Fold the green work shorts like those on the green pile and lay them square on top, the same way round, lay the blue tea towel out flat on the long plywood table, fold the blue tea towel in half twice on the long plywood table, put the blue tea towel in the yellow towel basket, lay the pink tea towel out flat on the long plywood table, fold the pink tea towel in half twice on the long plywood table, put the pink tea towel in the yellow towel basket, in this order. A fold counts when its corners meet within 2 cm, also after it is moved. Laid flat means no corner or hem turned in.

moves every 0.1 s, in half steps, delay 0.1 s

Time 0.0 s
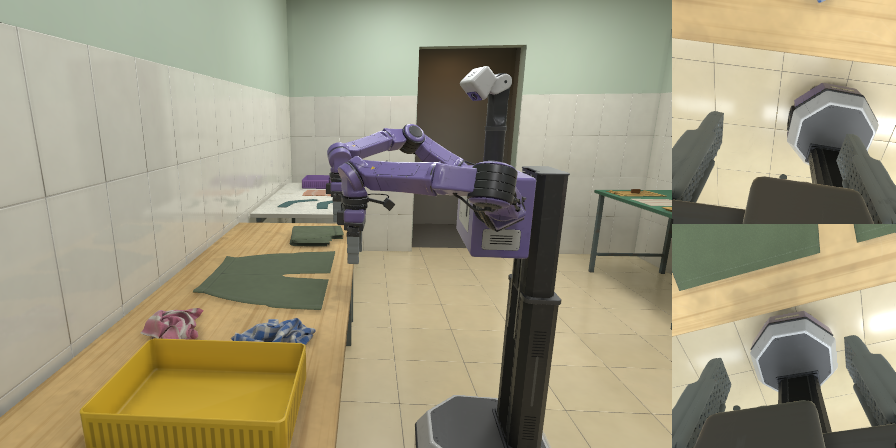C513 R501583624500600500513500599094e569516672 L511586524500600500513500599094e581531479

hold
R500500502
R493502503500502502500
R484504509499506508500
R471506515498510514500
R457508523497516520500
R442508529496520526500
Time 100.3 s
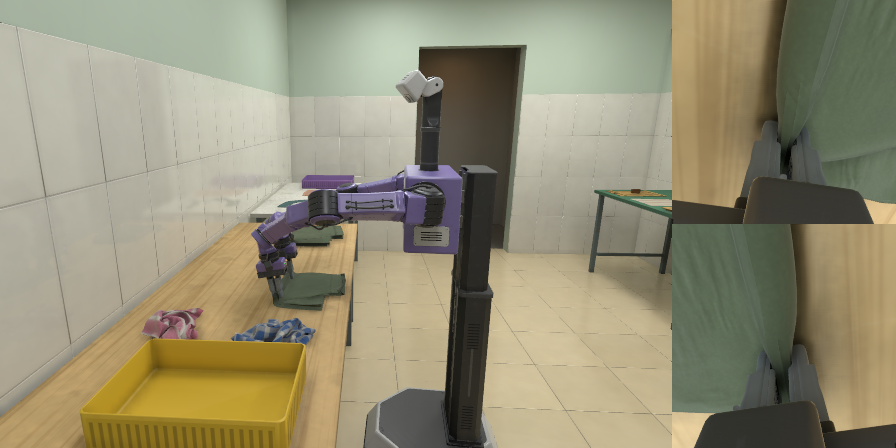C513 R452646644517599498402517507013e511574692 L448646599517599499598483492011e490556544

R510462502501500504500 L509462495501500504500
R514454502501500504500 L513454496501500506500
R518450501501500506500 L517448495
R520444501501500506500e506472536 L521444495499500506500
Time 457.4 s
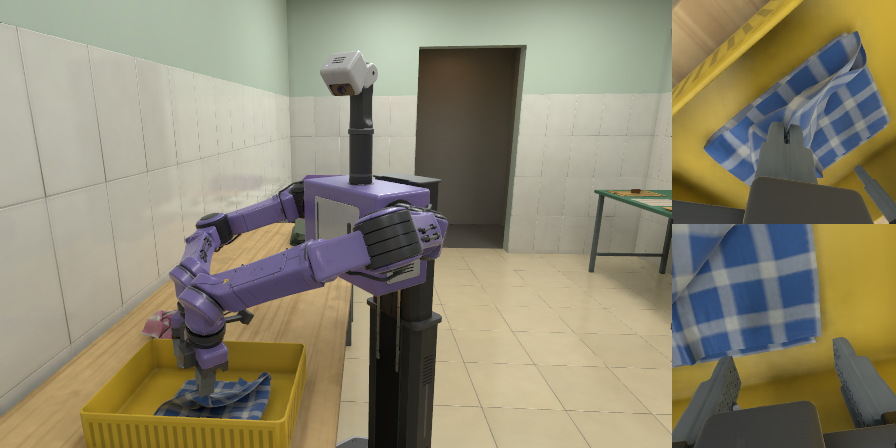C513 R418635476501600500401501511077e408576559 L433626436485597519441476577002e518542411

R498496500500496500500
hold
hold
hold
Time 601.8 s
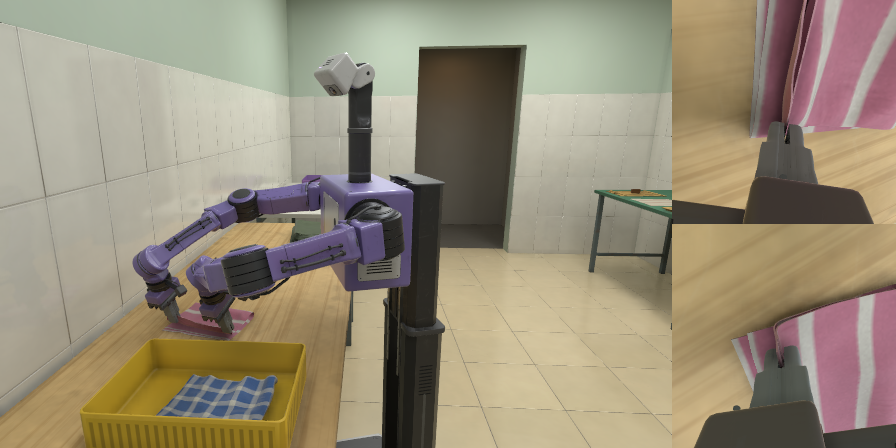C513 R376644550511595530533468589003e424564592 L420644534513592537531461586002e456567447

R499510494504498499500 L500510488
R499508494504500499500 L500508490
R499506496 L501506494502500498500
hold
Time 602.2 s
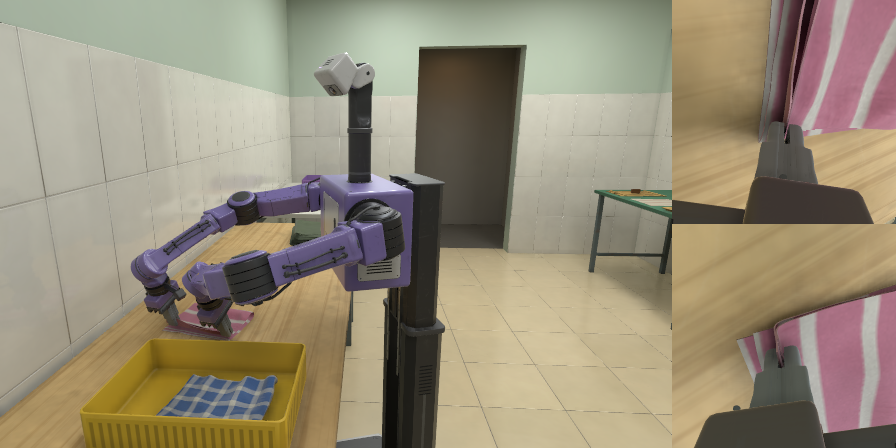C513 R376646549512594532532466589003e424566588 L420646532515590540531457585002e458570445

hold
hold
L500502500500500500500
hold
R500500500500500500510 L500502500500500500511
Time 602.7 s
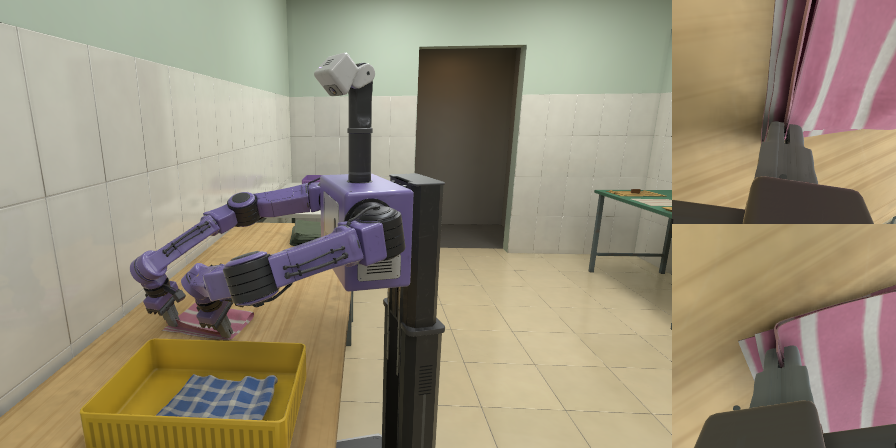C513 R376646549512594533532465588003e425566587 L420646532515590541530456585002e458570445

hold
L500500500
hold
hold
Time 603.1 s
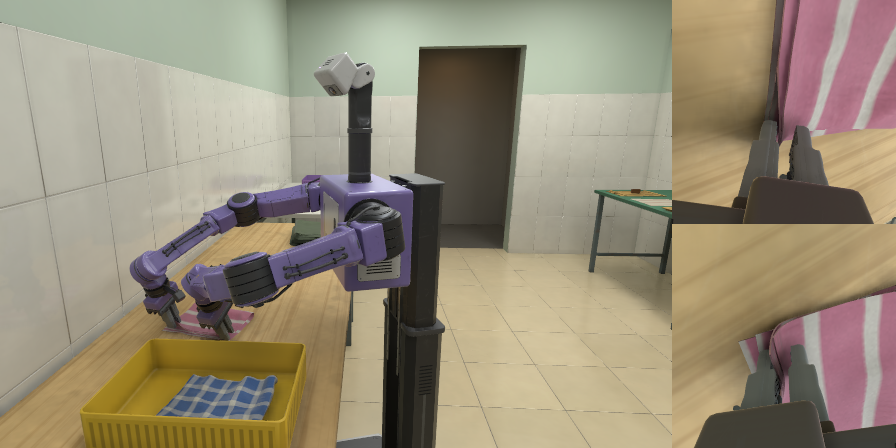C513 R376646549512594533532465588013e425566587 L420646532515590541530456585013e458570445

hold
R500500498
R499500496 L499500496e505508495
R497500491 L497500491
R494500485 L496502485
R492500476500500500503 L493502481
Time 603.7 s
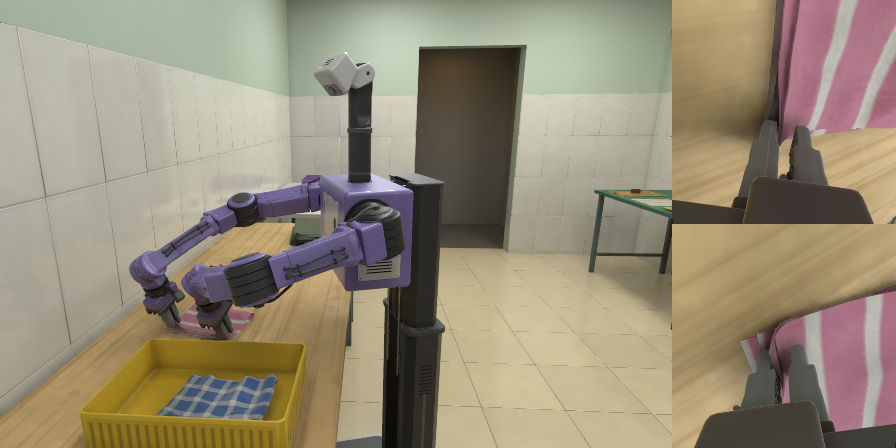C513 R375646549512594532532465588013e425566587 L420646531515590541530456585013e458571444

R491500472 L492500478
R491500470 L492500476500500500503
R491500472 L492500476
R492500476 L494500479
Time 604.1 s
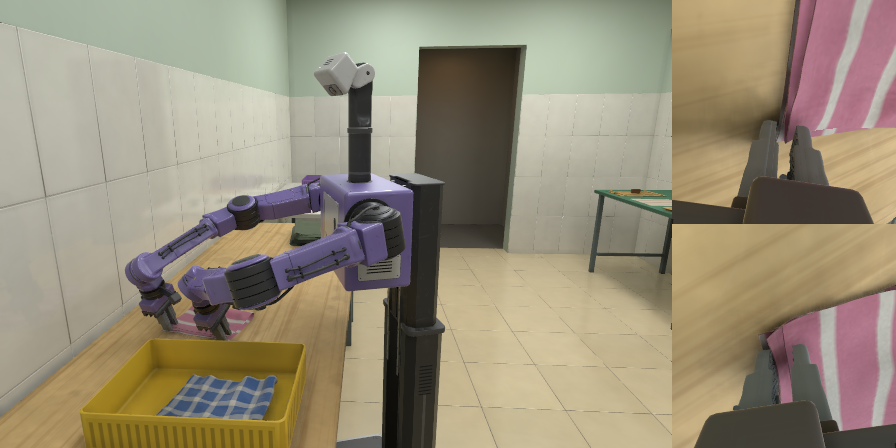C513 R374646545512594533532465588016e426568581 L419647528515590541530456585016e459571443

R493500481 L494500485498500502500
R494498485496500501506 L496498489495500503506
R494490487491500503500 L497492491487500506500
R494480489485500506509e487482542 L497482491476500508504
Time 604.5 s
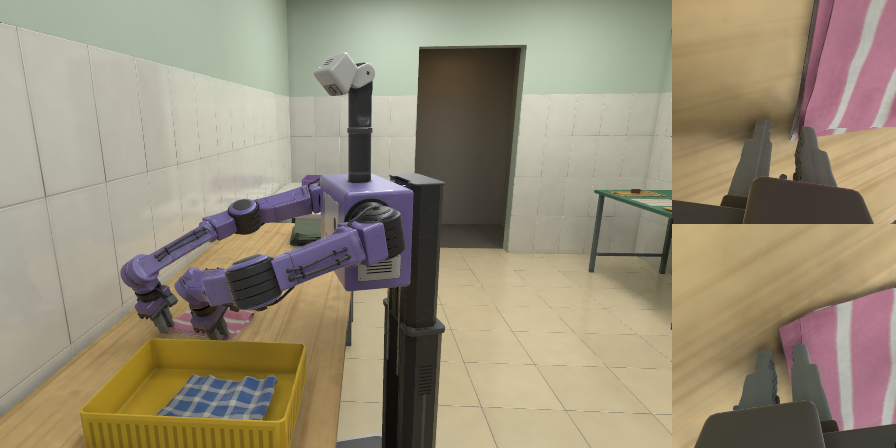C513 R373647541512594532532466588017e428570575 L418647525515590540531457585022e460570441

R496468489483500507500 L497468491470500511500
R497460491483500507500 L497460491470500511500
R499462494485500506500 L497462491474500510500e487454516
R499468494489500504500 L499470494481500507500
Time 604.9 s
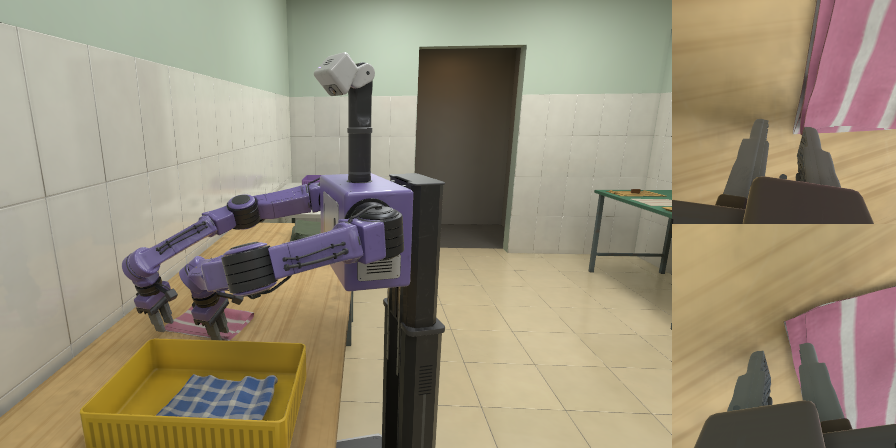C513 R372643540509596525533474591026e425566582 L417643524510595528532470590026e457563443

L499482496
R498490498496500501503
R500498500
hold
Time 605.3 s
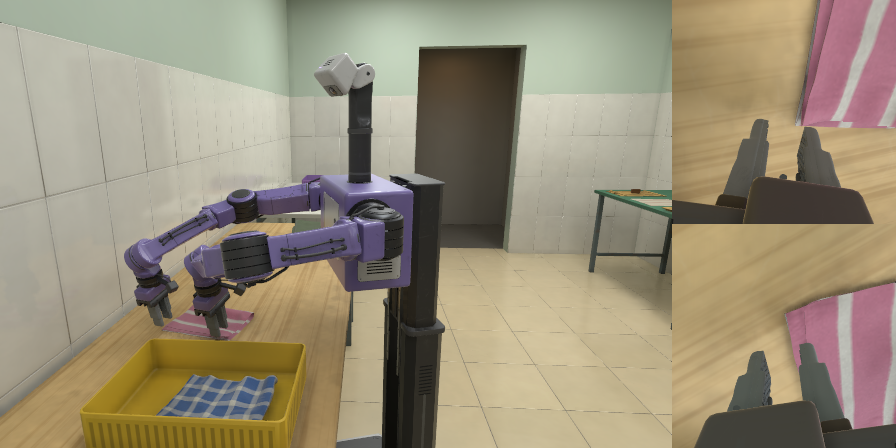C513 R372639539507598520533479592029e424563586 L417639523507598520533479592026e456559445

hold
hold
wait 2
R503502507498500500500
R504504513496500501503
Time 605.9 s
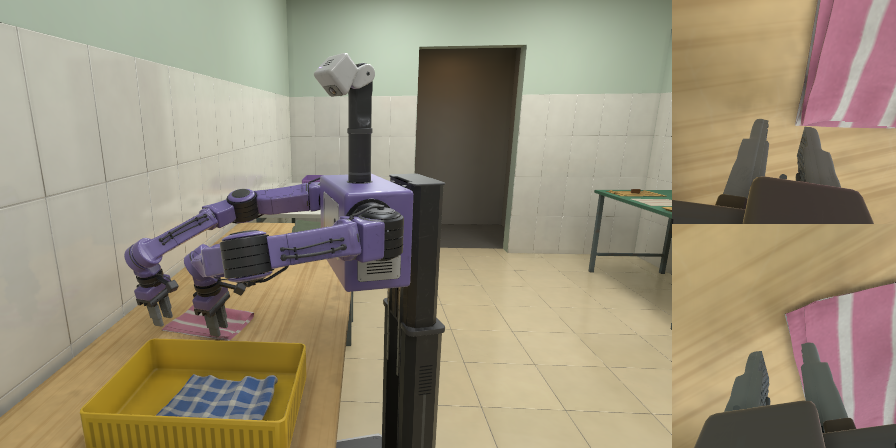C513 R372639539507598519533479592029e424563587 L417639523507598520533479592026e456559445

R508510526493500503500
R509514532489500504500
R508518534487500504500
R507518530485500504500
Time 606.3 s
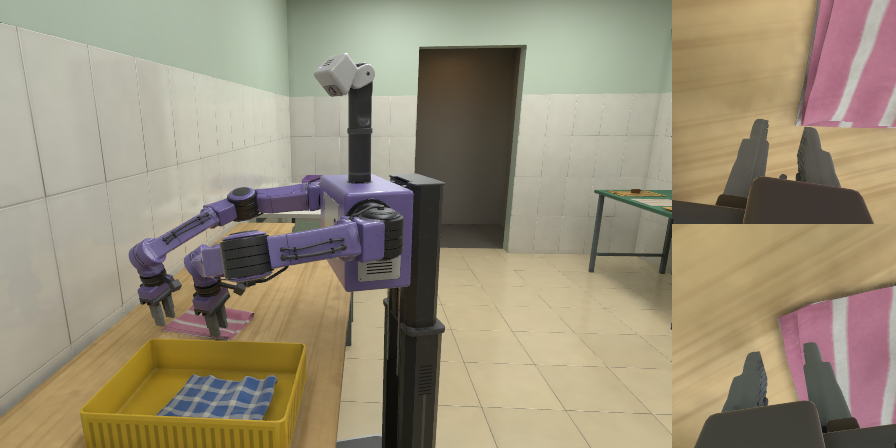C513 R373640542506598517533482593032e424562593 L417639523507598520533479592026e456559445

R506520523489500504500
R505520517491500503503
R504520513493500503500
R502520511e503516519
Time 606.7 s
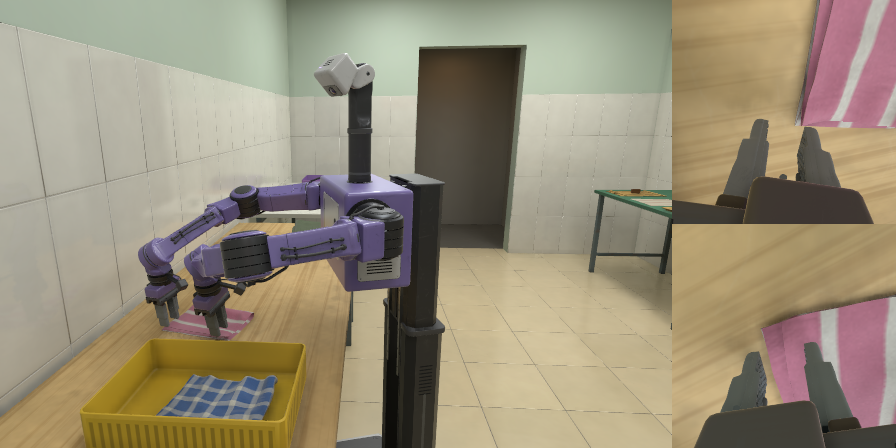C513 R374643546504599510534489594035e424562601 L417639523507598520533479592026e456559445

R501518506496500501500
R499514504
R500508500
hold
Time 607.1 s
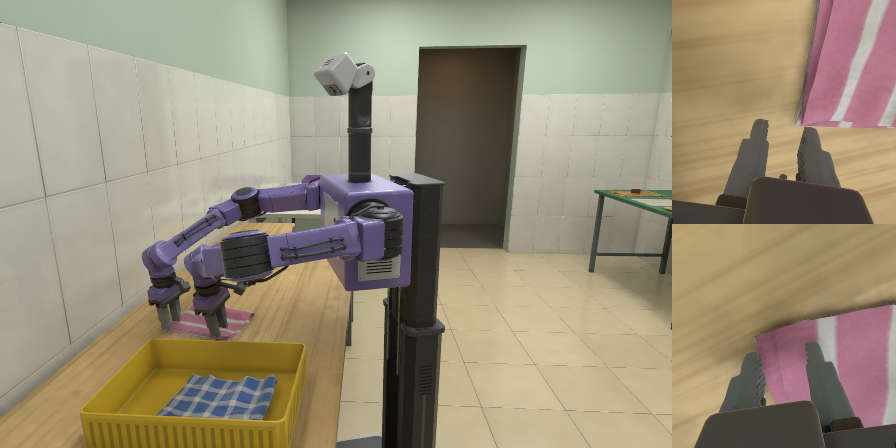C513 R374646547503600508534492594035e424565604 L417639523507598520533479592026e456559445

hold
hold
R502504502
R501506504498502502500
R501510504
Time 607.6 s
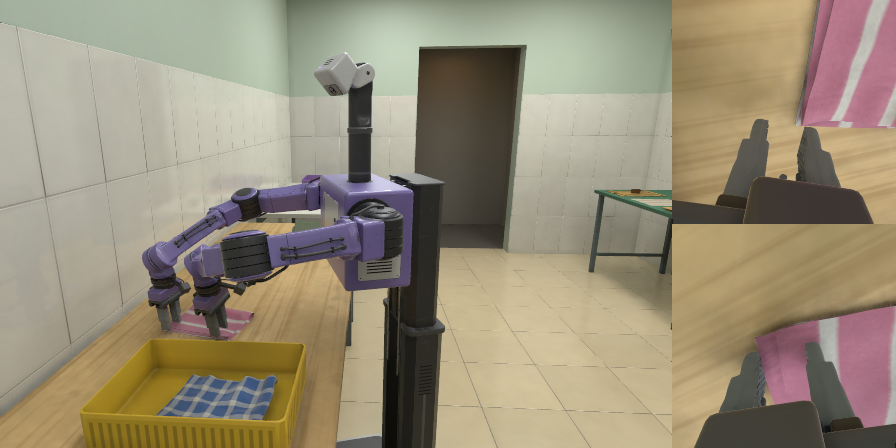C513 R374647547503600507534492594035e424565604 L417639523507598520533479592026e456559445

R501510504496502501500
R501508504498500502500
hold
R500500502500500500497
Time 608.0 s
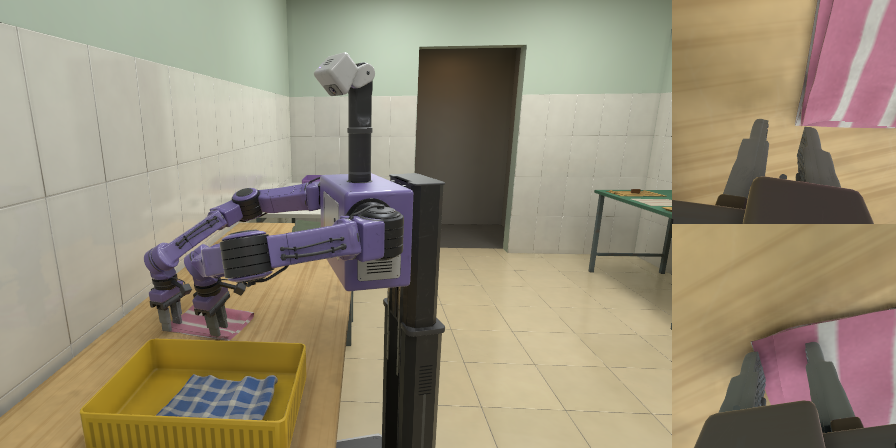C513 R374648548502600506535494594035e424565605 L417639523507598520533479592026e456559445

R500500500500500500500
R500500500500500500490
hold
R500500500500500500510
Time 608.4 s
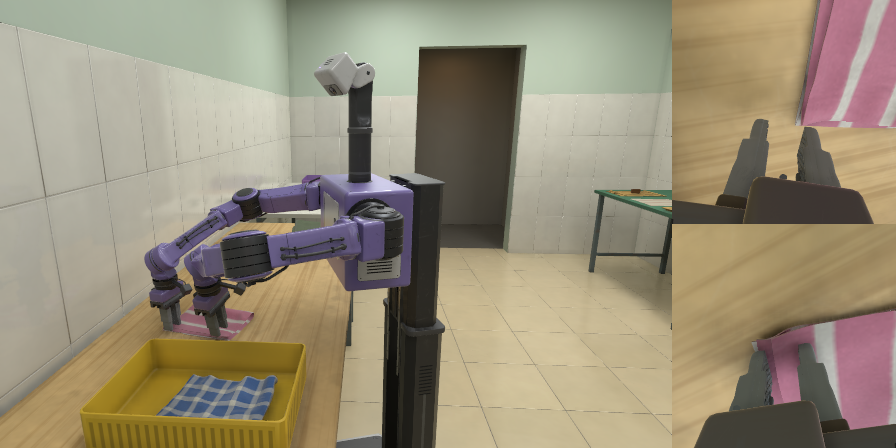C513 R374648548502600506535494594024e425565605 L417639523507598520533479592026e456559445

hold
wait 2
R500502500
R500504498500498500500
hold
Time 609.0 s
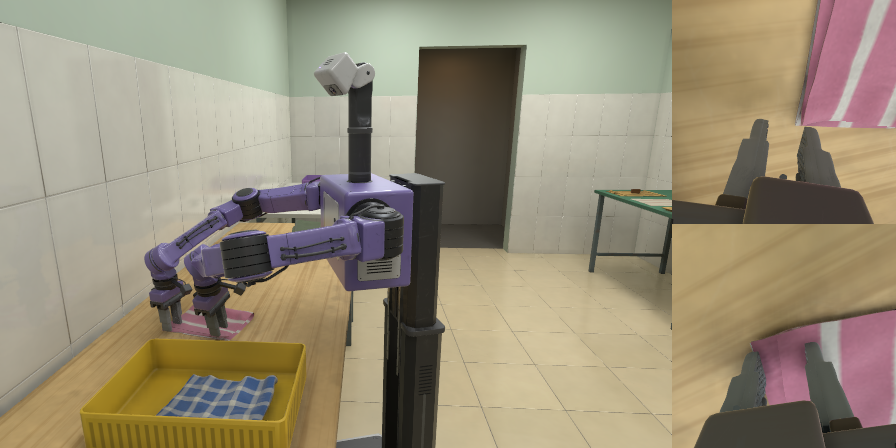C513 R374648548502600506535494594034e425565605 L417639523507598520533479592026e456559445

hold
R500504500
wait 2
R500504500500500500497
R500506498
hold
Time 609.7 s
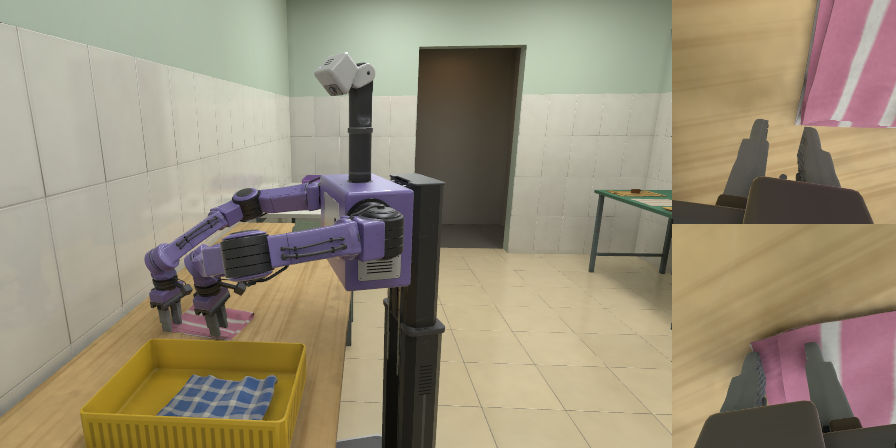C513 R374648548502600506534494594033e425566605 L417639523507598520533479592026e456559445

R500504498500500498500
R500504498500500498496
R499504496
R499506496502500498500
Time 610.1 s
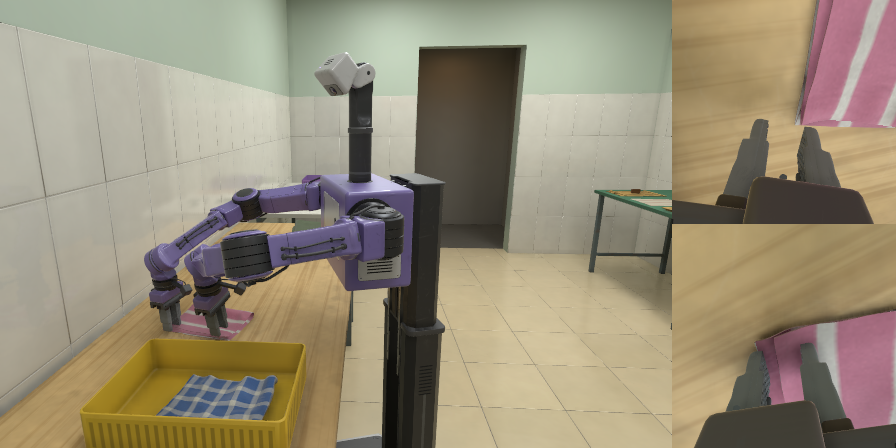C513 R374648548502600506534494594028e424566604 L417639523507598520533479592026e456559445

hold
R500504498502500500496
R499504496
R499504496502500498500
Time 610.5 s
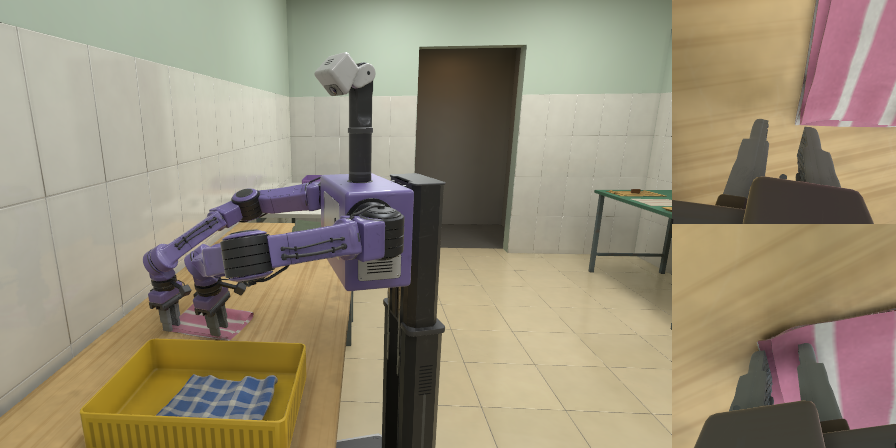C513 R374648547502600507534493594024e424566603 L417639523507598520533479592026e456559445

hold
hold
hold
hold
